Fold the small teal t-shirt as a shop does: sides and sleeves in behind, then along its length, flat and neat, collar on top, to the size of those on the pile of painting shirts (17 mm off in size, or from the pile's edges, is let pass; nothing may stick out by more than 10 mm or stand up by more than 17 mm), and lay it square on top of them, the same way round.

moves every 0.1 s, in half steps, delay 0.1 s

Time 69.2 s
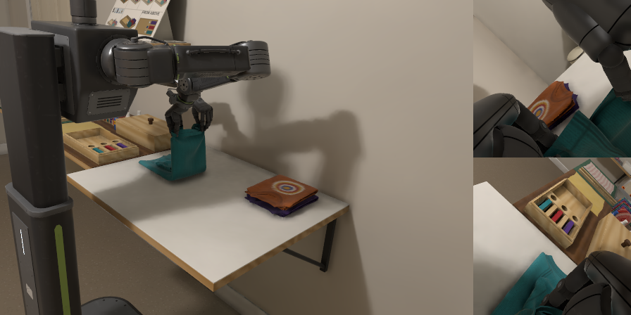C521 R455608578509599490429513569000t511530605i518542605m503541606r489539602l477540591e516534517 L477608600512599489429516568000t513468605i518455606m505455607r489461603l476460592e384559630

R498500499
hold
hold
hold
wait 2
R494490504499500497500 L495490502498500499500
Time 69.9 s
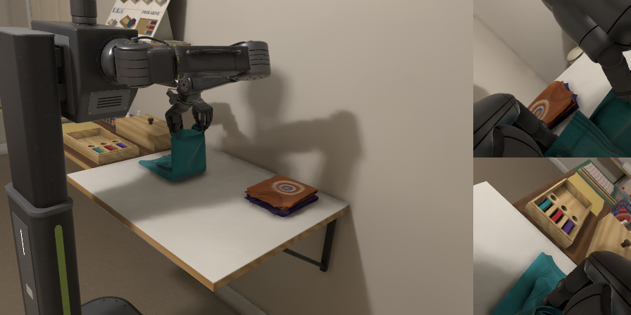C521 R455608579509599491429513569000t511530605i518542605m503541606r489539602l477540591e516534517 L477608600512599489429516568000t513468605i518455606m505455607r489461603l476460592e384559630

R488482508497500497500 L490482509497500497500
R483476517496500494500 L484476515495500496500
R478476519496500494500 L480474520496500494500
R474480524496500494500 L474480524495500496500
R470488527496500494500 L470488527495500496500
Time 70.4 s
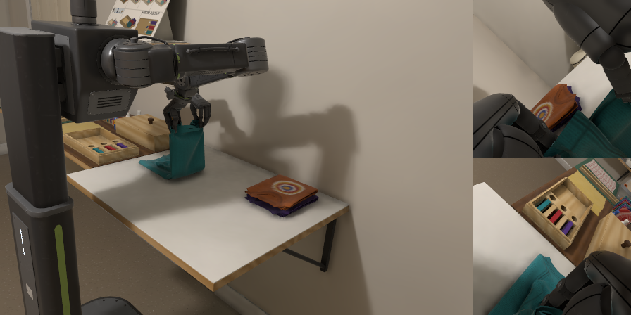C521 R453605581512599488429516568000t511530605i518542605m503541606r489539602l477540591e514532521 L475604602514598487429519568000t513468604i518455606m505455607r489461603l476460592e381559631

R467502530 L467502530495500496500
R462514533495500496500 L462516533
R459526536497500497500 L459528536497500497500e464512499
R456536537497500497500 L458536538497500497500e465514497
R456542537497500497500 L458544538e465516495
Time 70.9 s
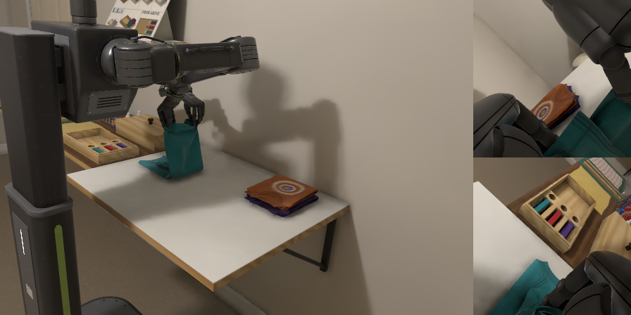C521 R446607588515598485429521568000t511530605i518542605m503541606r489539602l477540591e508532530 L469606609516597484430523567000t513467604i518455606m505455607r489461603l476460592e374560631

R459546536 L459546536499500497500e470518495
R459548534500500496500 L459548534499500497500t506460474
R462548533500500496500 L462548533
R463550531500500496500e454530543 L465548532497500497500
R465550532497500497500 L465548530
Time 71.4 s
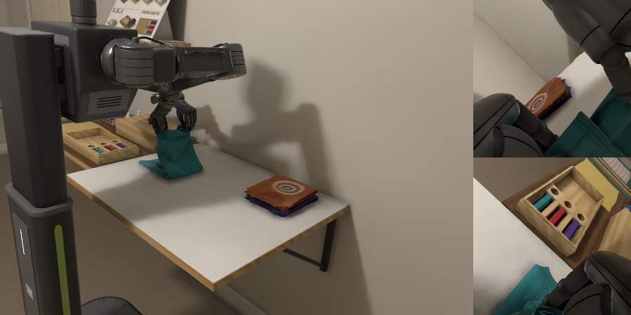C521 R438616595517597483430524567000t511530605i518542605m503541606r489539602l477540591e500539540 L461616616518597482430525567000t513467604i518455606m505455607r489461603l476460592e367564630

R465550530m502486492 L465550530
R467550530499500497500e454550532 L467550530499500497500
R468550529499500497500e457562524 L468550529499500497500
R468550529500500496500e457572518 L468550529499500497500
R469550527500500496500e457576512 L468550529499500497500
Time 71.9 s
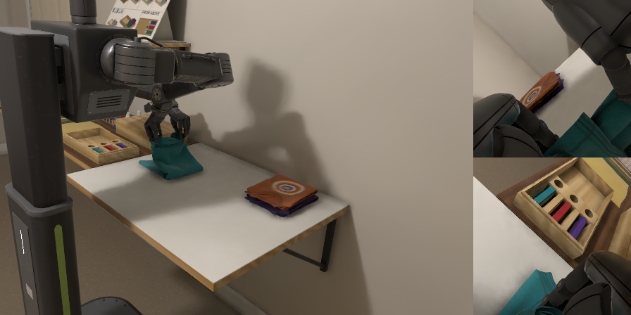C521 R432626602519596481430527567000t512530605i518542605m503541606r489539602l477540591e491547547 L454625622520596481431528566000t513467604i518455606m505455607r489461603l476460592e364568628

R469548527500500496500e453576510 L469550527499500497500
R469548525497500497500e450574507 L469548527497500497500
R469546525497500497500e446570507 L469546525
R472544524497500497500e445564505 L472542524497500497500
R473542522498500495500e440560505 L474538522497500497500
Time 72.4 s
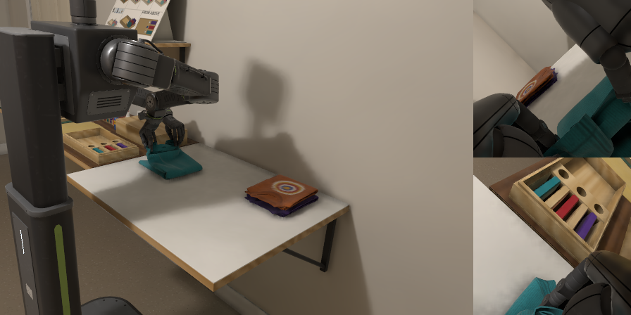C521 R426636607521595479431530566000t512530605i518542605m503541606r489539602l477540591e481561549 L448635628522595479431531566000t513467604i518455606m505455607r489461603l476460592e363572626

R475538521e444554500 L475536521
R478534518500500496500e444550500 L478534519499500497500
R481530516500500496500e446540501 L479530516499500497500
R482526513497500497500e450532502 L482526513499500497500
R486518508499500497500 L488518508499500497500
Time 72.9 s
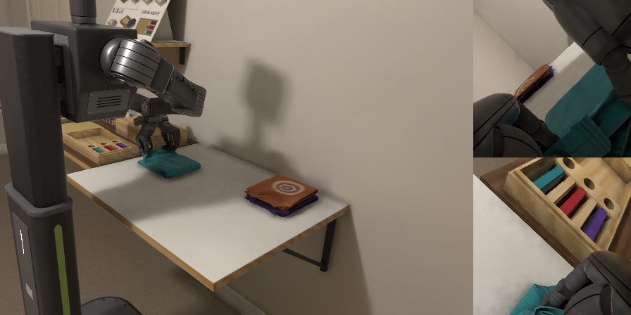C521 R422643611524594477432533565000t512530605i518542605m503541606r489539602l477540591e471571550 L444642632524594477432533565000t513467604i518455606m505455607r489461603l476460592e364576624

Lm500516491
hold
hold
L499498497
hold
hold
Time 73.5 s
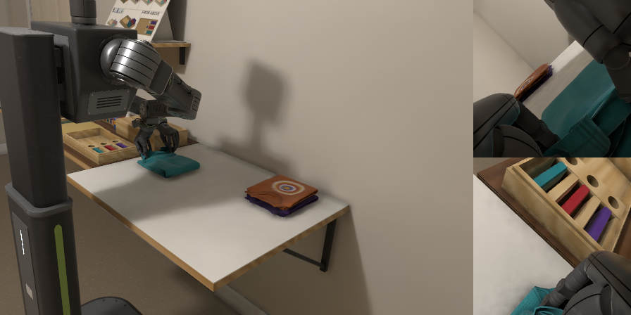C521 R420645612524594477432534565000t512530605i518542605m503541606r489539602l477540591e467573550 L443644633525594476432534565000t513467604i518455606m503455607r489461602l476460592e365577623

hold
R503498497 L501498496
hold
L503496497
R501498496
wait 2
R501498496503500503500t507541475i497477487m501487492 L500498496503500503500t506461475m501515491
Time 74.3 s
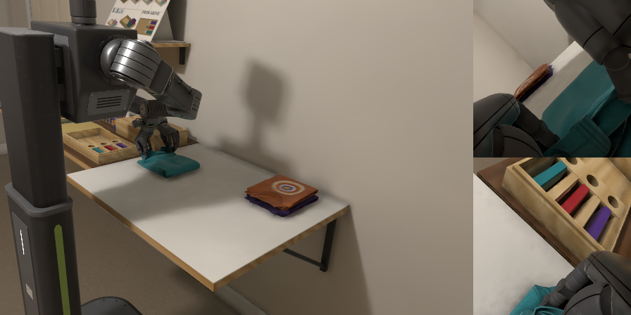C521 R421645612524594477432534565000t512530605i518542605m503541606r489539602l477540591e467573550 L443644633525594476432534565000t513467604i518455606m503455607r489461602l476460592e365577623

R501498496504500506500t505529486i499489494m500497497r499508502l497507503e506514489 L501498496504500506500t503474487i498515493m501505496r499492501l498493502
R501498496508500507500t502500499i500513501m499518501r498522502l497521503e513520483 L501498496508500507500t500504499i500489500m500488499r498479502l498482503
R501498496507500509500t501477500i500531501m500526500r498533501l500530500 L501498496507500509500t500526501i500478500m499474499r499469500l501471500
R502498494509500510500t500470500i497529499m501528499r501523499l502524498e514524480 L501498496509500510500t500531500i501476499m499476499r501474499l503474498
R501496496509500510500i498520498m501517499r502510498l502514498 L501498496509500510500i501480499m500483499r502486498l502483497
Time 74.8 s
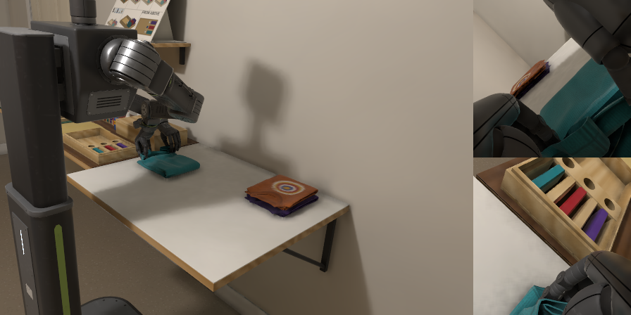C521 R421645612521596479431530566016t513527604i520555607m503557607r487560605l473559594e469576548 L443644633522595479431530566016t513473604i517445607m504442606r488442604l474442595e364576624

R502498494509500510500t500490499i499507498r502506498l503505499e513526477 L502498494510500508500t500509499i500491499m500494499r501494499l501492498
R502498494510500508500t500499500i500502500l502504499 L502498494510500508500
R502498494510500508500 L501496496510500508500
R501498496510500508500r500501500 L501498496509500510500
R501498496509500510500 L500498496509500510500
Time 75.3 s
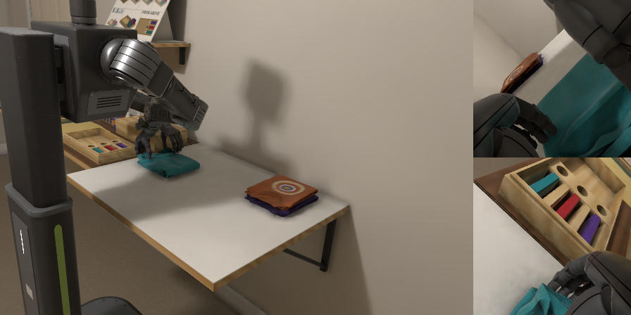C521 R421644612515598485429521568057t513505604i518574605m504574606r490574602l477575592e472580544 L443644633516598485430522568056t513495604i517426606m503426605r489427602l477425592e364574625

R501498496509500510500 L501498496509500510500
hold
hold
hold
hold
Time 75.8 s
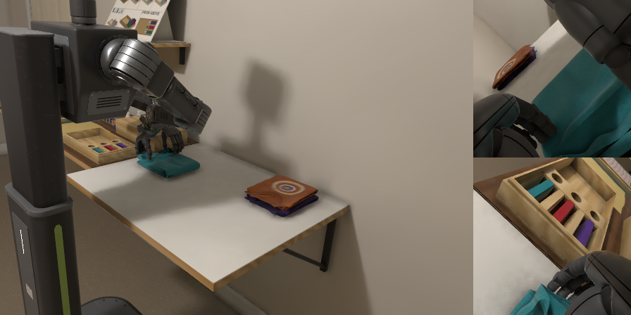C521 R421644612510599490428514568056t513505604i518574605m504574606r490574602l477576592e475582541 L443644633510599490429515569056t513495604i517426606m503426605r489426602l477425592e364573626

hold
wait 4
R504496495506500507500t500506500i500494500m500494500r500495500l500495500 L500496494506500507500t500494500i500505500m500506500r500505500l500505500
R509496493512500513500t500511500i500489500m500489500r500489500l500489500 L499496491512500513500t500488500i500510500m500511500r500511500l500511500
R508496497519500518500t500512500i500488500m500488500r500488500l500489500 L495496492519500518500t500488500i500511500m500512500r500511500l500511500
R506498500520502520500t501515498m500496499r500494500l500496500 L491496496520500520500t500495500i500502500m500501500r500505500l500504500
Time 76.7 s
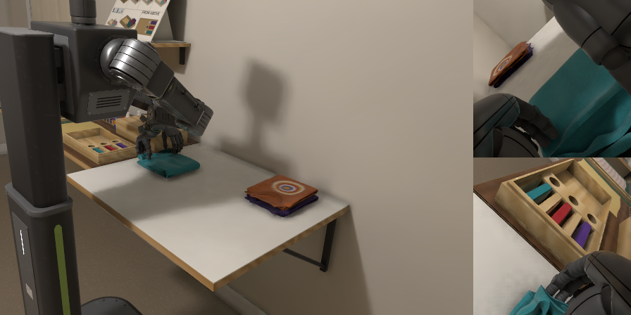C521 R421644612506600494428509569041t513512605i518566605m504566606r490567602l477567592e476582540 L443644633506600493428509569041t513488605i517434606m503434605r489434603l477433592e364572626

R500498506522502521500t503530491i499485497m500492498r500495500l500496500 L485498499522500521500t501482496i500509498m500504499r500505500l500504500e504472512
R496500509521500523500t504537484i499479494m500489497r500494500l500494500 L484498503522500521500t500498500i500503500m500502500r500502500l500501500e506472513
R496500511521500523500t499491502i500503500m500499500r500499500l500499500 L482500502522500521500t500493499i500507499m500504500r500506500l500506500e508474512
R494502511519500522500t498477506i500509502 L482500502520500520500t501486496i500511498m500507499r500506500l500506500
R494500511519500518500t498473507i501510502m500506502 L483498504518500520500r500506500l500506500
